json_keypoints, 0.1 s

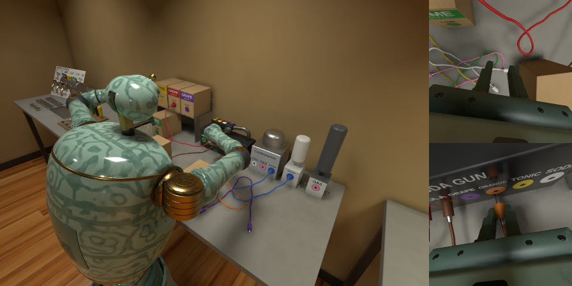R 683 3 59, 55 -2 -84, -1 -100 2, 17. L 496 388 198, 23 -9 -97, -34 -94 0, 28. Base. Camera -187 -542 732, 70 50 -51, 60 -80 4
{"right": {"points": [617.8, 5.4, 160.0, 683.6, 20.9, 59.1, 683.2, -15.7, 59.9]}, "left": {"points": [468.7, 398.8, 314.8, 488.0, 365.7, 198.6, 504.2, 411.1, 198.4]}, "base": [0.0, 0.0, 0.000]}

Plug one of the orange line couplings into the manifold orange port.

{"right": {"points": [625.4, 5.8, 160.1, 691.3, 13.0, 59.5, 691.1, -7.0, 60.0]}, "left": {"points": [468.5, 398.7, 315.0, 487.7, 365.6, 198.7, 504.0, 410.9, 198.5]}, "base": [0.1, 0.0, 0.000]}
